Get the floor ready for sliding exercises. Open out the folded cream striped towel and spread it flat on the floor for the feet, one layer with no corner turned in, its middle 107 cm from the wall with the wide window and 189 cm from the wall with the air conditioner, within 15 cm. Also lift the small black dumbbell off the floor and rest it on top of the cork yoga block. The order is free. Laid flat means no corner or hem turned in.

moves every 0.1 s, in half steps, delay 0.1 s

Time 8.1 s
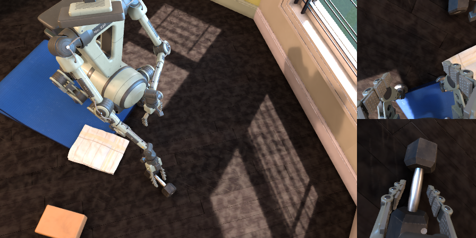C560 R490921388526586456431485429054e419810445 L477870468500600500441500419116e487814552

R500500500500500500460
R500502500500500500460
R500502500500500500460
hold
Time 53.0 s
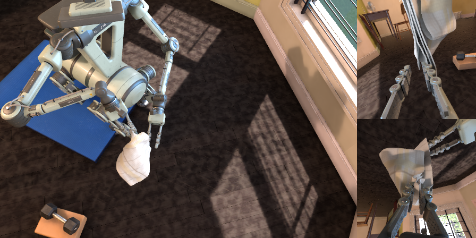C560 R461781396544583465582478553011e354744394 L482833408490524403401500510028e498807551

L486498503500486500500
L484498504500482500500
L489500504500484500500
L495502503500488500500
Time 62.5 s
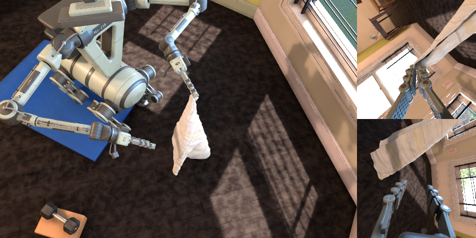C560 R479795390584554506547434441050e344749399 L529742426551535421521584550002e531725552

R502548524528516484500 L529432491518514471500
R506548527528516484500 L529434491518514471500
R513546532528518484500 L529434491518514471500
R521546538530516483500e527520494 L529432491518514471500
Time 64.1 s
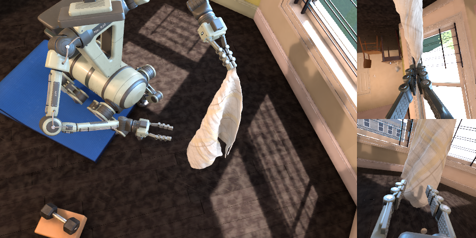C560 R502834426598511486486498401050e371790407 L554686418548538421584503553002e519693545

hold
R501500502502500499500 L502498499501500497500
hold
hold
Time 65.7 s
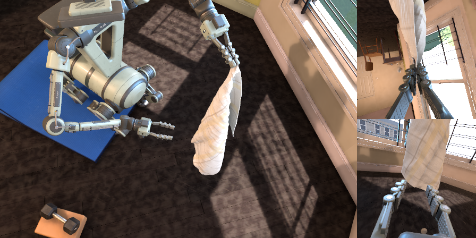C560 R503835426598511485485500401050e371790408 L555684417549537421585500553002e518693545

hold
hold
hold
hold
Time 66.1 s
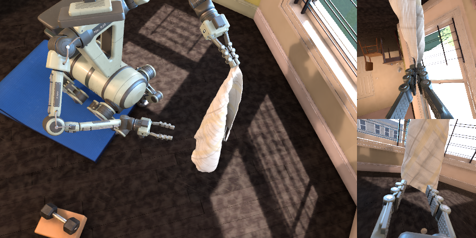C560 R503835426598511485485500401050e371790408 L555684417549537421585500553002e518693545

hold
hold
hold
hold
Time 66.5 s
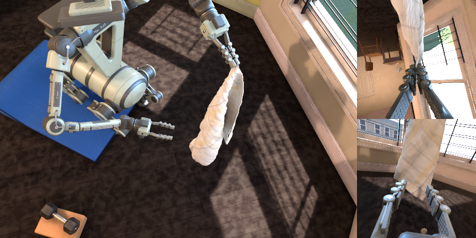C560 R503835426598511485485500401050e371790408 L555684417549537421585500553002e518693545

hold
hold
hold
hold
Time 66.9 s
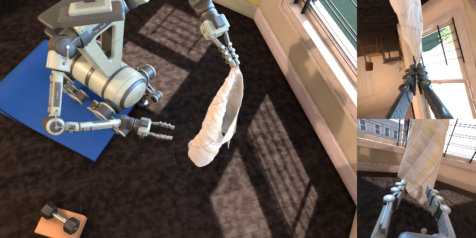C560 R503835426598511485485500401050e371790408 L555684417549537421585500553002e518693545

hold
hold
hold
hold
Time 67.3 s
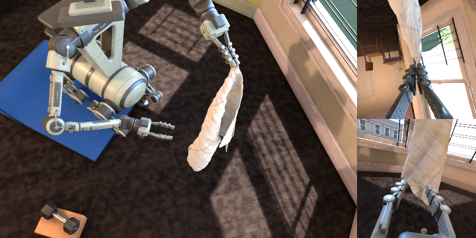C560 R503835426598511485485500401050e371790408 L555684417549537421585500553002e518693544

hold
hold
hold
hold
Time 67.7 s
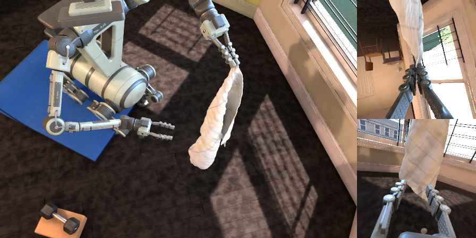C560 R503835426598511485485500401050e371790408 L555684417549537421585500553002e518693544

hold
hold
hold
hold
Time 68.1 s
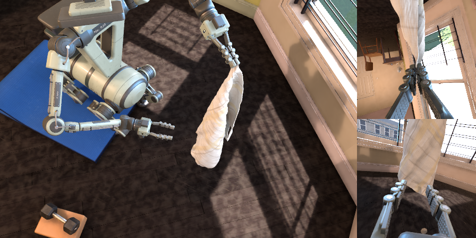C560 R503835426598511485485500401050e371790408 L555684417549537421585500553002e518693544

hold
hold
hold
hold
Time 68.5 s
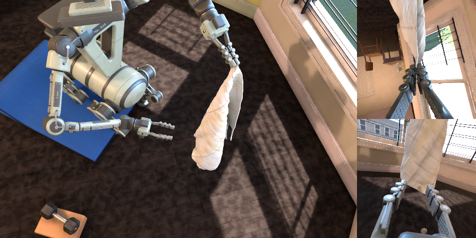C560 R503835426598511485485500401050e371790408 L555684417549537421585500553002e518693544

hold
hold
hold
hold
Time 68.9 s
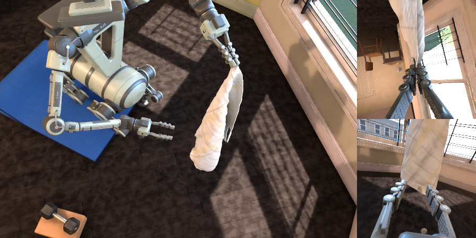C560 R503835426598511485485500401050e371790408 L555684417549537421585500553002e518693545

hold
hold
hold
hold
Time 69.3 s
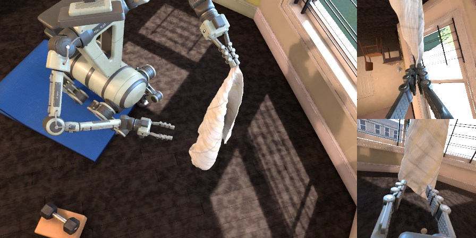C560 R503835426598511485485500401050e371790408 L555684417549537421585500553002e518693545

hold
hold
hold
hold
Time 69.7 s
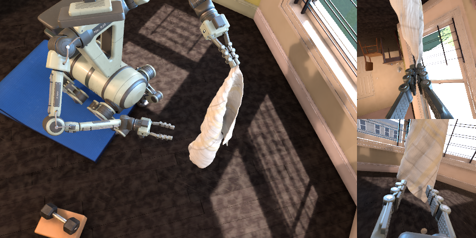C560 R503835426598511485485500401050e371790408 L555684417549537421585500553002e518693544

hold
hold
hold
hold
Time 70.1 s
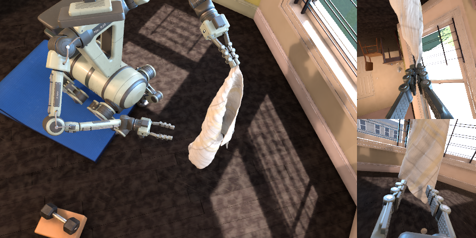C560 R503835426598511485485500401050e371790408 L555684417549537421585500553002e518693544

hold
hold
hold
hold
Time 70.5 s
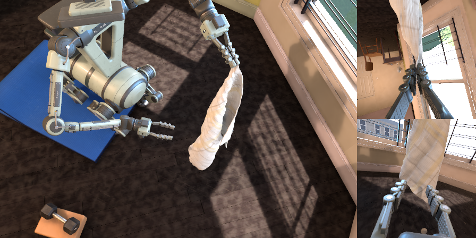C560 R503835426598511485485500401050e371790408 L555684417549537421585500553002e518693544

hold
hold
hold
hold
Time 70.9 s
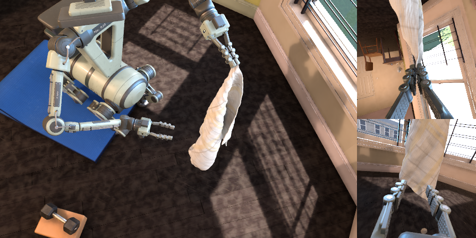C560 R503835426598511485485500401050e371790408 L555684417549537421585500553002e518693544

hold
hold
hold
hold
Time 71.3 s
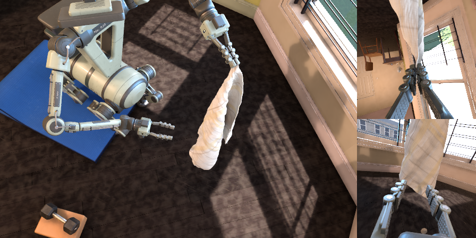C560 R503835426598511485485500401050e371790408 L555684417549537421585500553002e518693544

hold
hold
hold
hold
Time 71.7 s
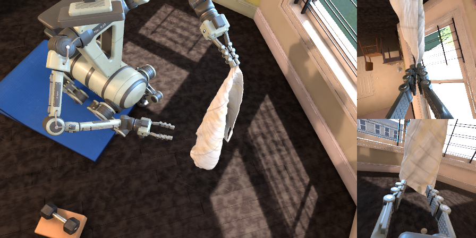C560 R503835426598511485485500401050e371790408 L555684417549537421585500553002e518693544

hold
hold
hold
R495502496500498500500 L494502501497502499500
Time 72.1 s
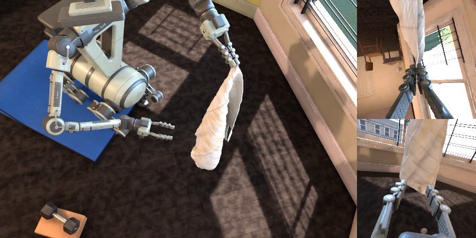C560 R503835426598511485485500401050e371790408 L555684417549537421585500553002e518693544

R489504492500496500500 L487504505495506498500
R480504488498494501500 L481508506492510498500
R472506483498492501500 L474512507489512497500
R462508478500488500500 L464516509485516497500e518522545
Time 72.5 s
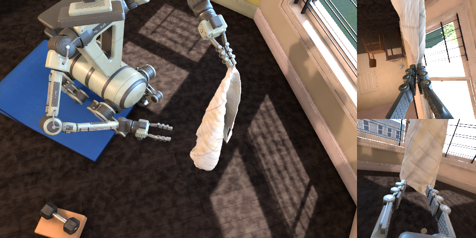C560 R499836424599511489489499401050e368787406 L550686419544531416588501547002e521696550

R455510472500486500500 L456518511481520495500
R449510466501484502500 L448522513478524494500
R444512465501482502500 L442524514476526495500
R441512464500482500500e481450478 L440526515474528494500
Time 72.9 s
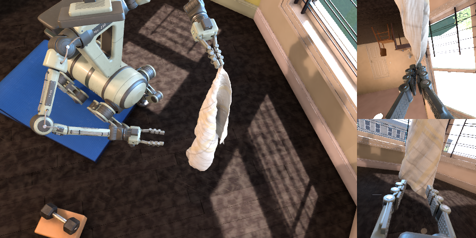C560 R487838417599512501501500400050e361779402 L539690422531515406595504532002e526704561

R441512464500482500500e487452480 L440526515474528494500
R440512467501482502500 L443526516476528493500
R439514468501482502500 L443522516477528492500
R440512470500482500500 L446518514482530492500
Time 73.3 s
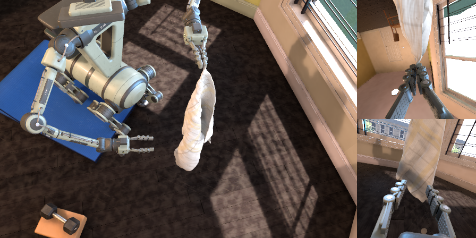C560 R474841409598513515515500401050e357769399 L526696425511496401599503511002e531719568

R438512471498482501500 L450514512487530493500
R436512472499482503500 L453512510493530495500
R437510473501482502500 L456508508496532493500
R443510477500482500500 L465498508502532492500
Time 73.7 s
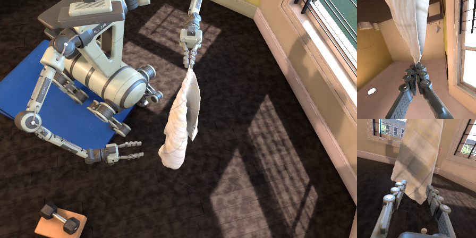C560 R460844403595514528529500404050e355765398 L516699428487489402599497487002e530716572

R450510480500486500500 L474492510510530492500e453370506
R458508482500488500500 L474490510513532490500e452390492
R467506486500490500500 L473496508515532489500e456414479
R476504490500494500500 L473494508516532491500e463436470
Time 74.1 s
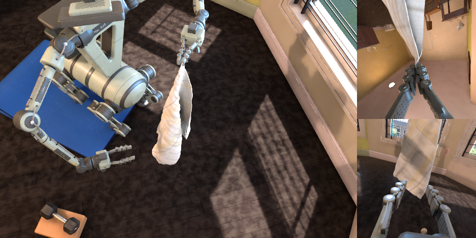C560 R450845399592514538538500407050e355764398 L510697430463498407593493463002e520693571

R484502493500496500500 L473492508514534492500e471452464
R494502497 L473494508513534490500e481468458
R499502498 L472494507513534490500e493490458
R500500500 L473494508513534490500e497496454
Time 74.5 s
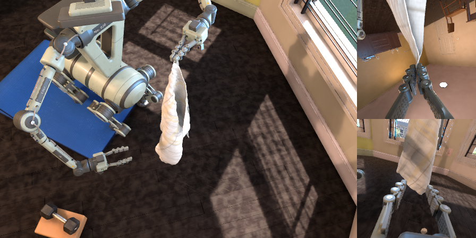C560 R448846398591514539540500408050e355765398 L504696432441511420580492440002e516686563

L473492508513534490500e492494449
L471490509514534492500e489492444
L473494508514534492500e486496439
L474494507513532490500
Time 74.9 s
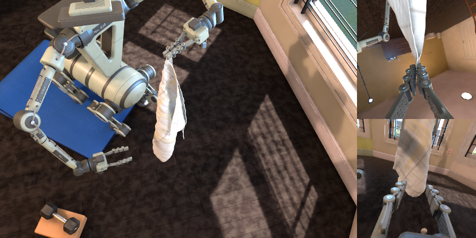C560 R448846398591514539540500408050e355764398 L498694434424524439562495421002e513684550

L474494507511530491500
L479492507510526494500
L485496506509520495500
L489496504505514497500
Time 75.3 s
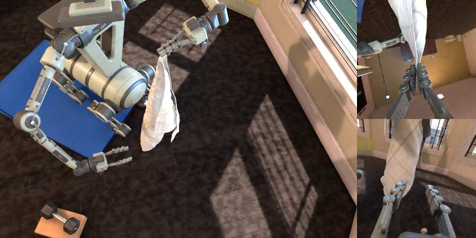C560 R448846398591514539540500408050e355764398 L493693435416533457545499411002e511685539

L490498503503510498500
L494498501502508499500
hold
hold
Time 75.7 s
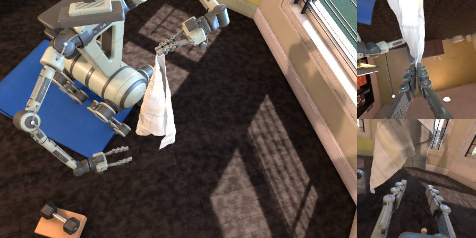C560 R448846398591514539540500408050e355764398 L492693436414534463540500408002e510686535

hold
L500500500
hold
hold
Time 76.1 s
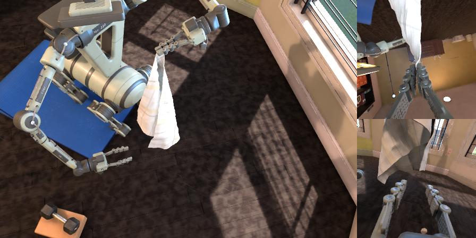C560 R448846398591514539540500408050e355764398 L492693436414534462540500408002e510686535

hold
hold
hold
hold
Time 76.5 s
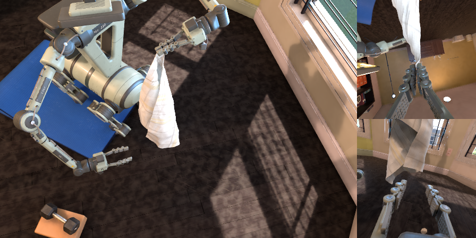C560 R448846398591514539540500408050e355764398 L492693436414534462540500408002e510686535

hold
hold
hold
hold
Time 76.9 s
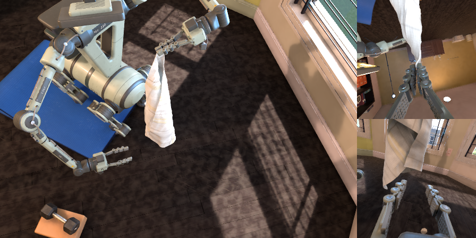C560 R448846398591514539540500408050e355764398 L492693436414534462540500408002e510686535

hold
hold
hold
hold
